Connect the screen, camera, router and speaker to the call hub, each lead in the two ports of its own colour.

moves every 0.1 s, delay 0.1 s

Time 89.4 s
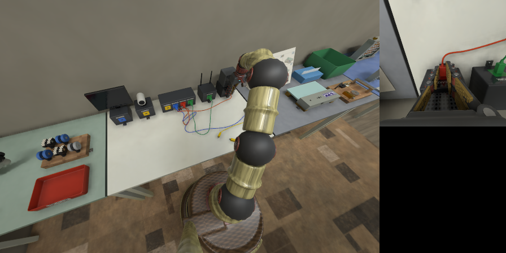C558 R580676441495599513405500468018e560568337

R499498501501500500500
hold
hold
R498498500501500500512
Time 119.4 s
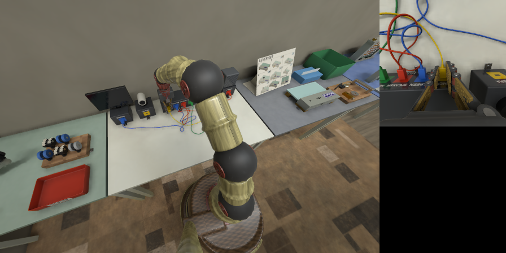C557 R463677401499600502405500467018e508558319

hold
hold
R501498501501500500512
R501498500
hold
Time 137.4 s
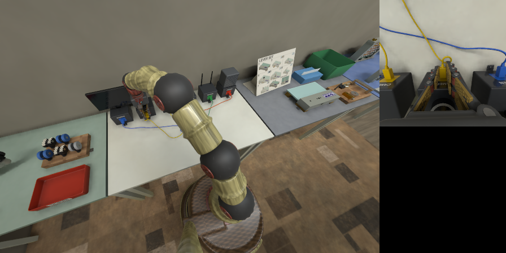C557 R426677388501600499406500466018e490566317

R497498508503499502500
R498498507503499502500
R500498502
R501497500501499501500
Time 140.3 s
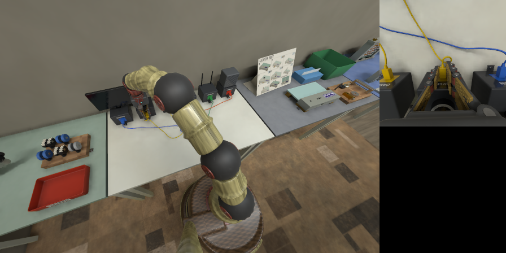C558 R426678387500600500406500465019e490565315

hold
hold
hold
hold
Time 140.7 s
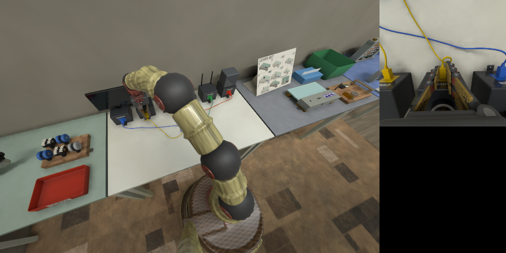C558 R426678387500600500406500465018e490565315

R500498501
R500498503
R499498504501500501500
R498499506502500501500
R498499507
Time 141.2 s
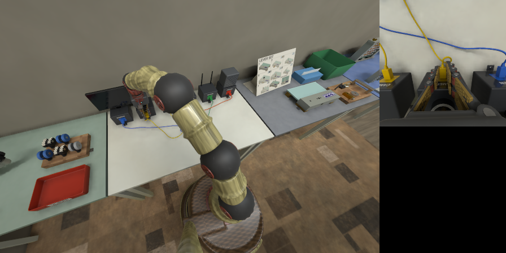C558 R426678387500600499406500466018e490566316

R497498508
hold
hold
R498497505
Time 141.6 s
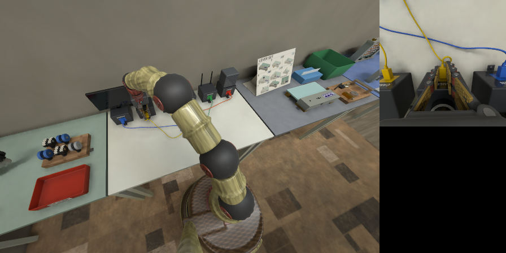C557 R426678388501600498406500466018e489567318

R500497502
R500497502502499501500
R500497502
hold
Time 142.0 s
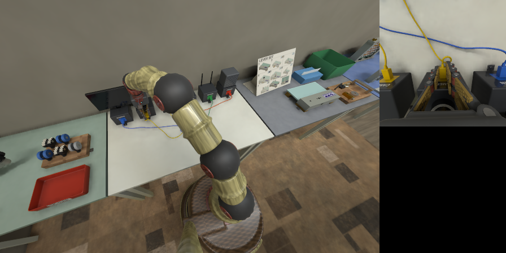C558 R426678387500600499406500466017e490566316

hold
R500498501501499501527
R500498500
R500498500501500500500
hold
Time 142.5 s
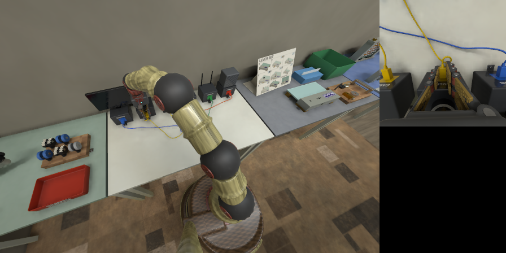C558 R426678387500600499406500466017e490566316

R501495499
R501491498
R502482496
R503471492
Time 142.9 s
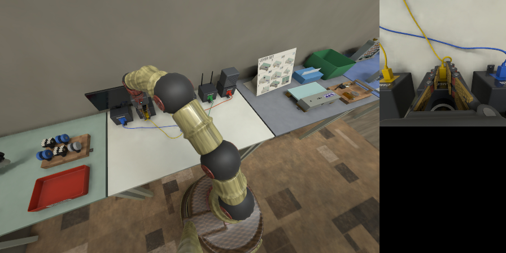C558 R426677386501600499406500466020e491565315

R507466483
R511464474
R514464463
R517465456
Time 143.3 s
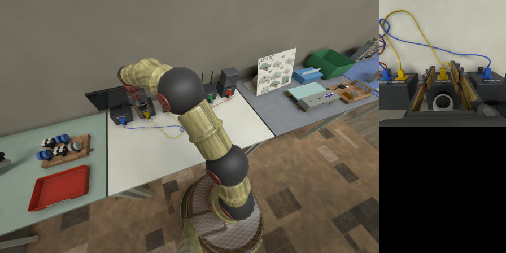C558 R429662378500600500406500465045e495557308

R517470457
R514475464
R510483473499500500500
R508489481
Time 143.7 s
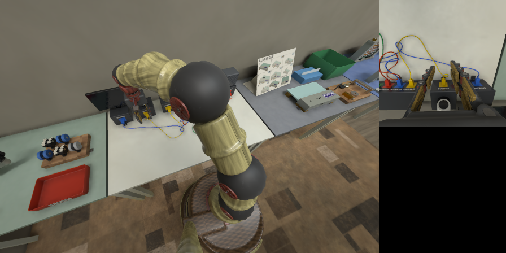C558 R435651362500600501406500465045e505545294

R506493488
R503495493
hold
hold
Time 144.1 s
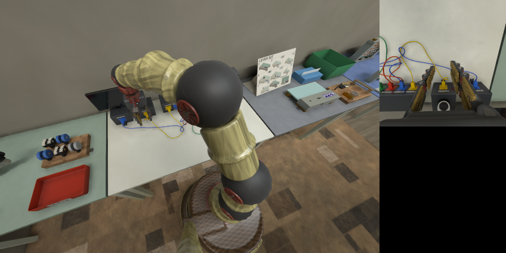C558 R436649357500600500406500465045e508543290

hold
hold
hold
hold
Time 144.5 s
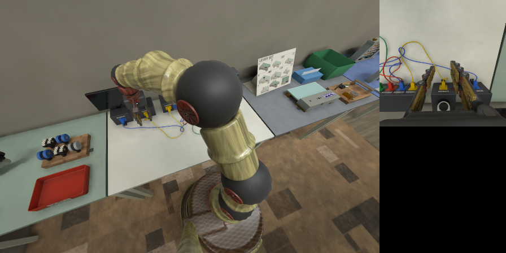C558 R436649357500600500406500465045e508543290

hold
hold
hold
hold
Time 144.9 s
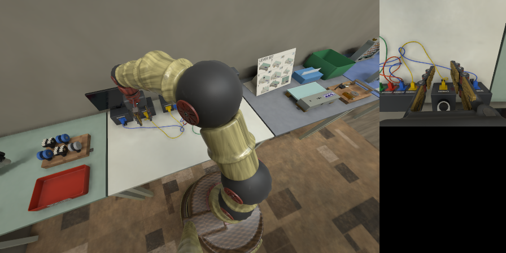C558 R436649357500600500406500465045e508543290

done
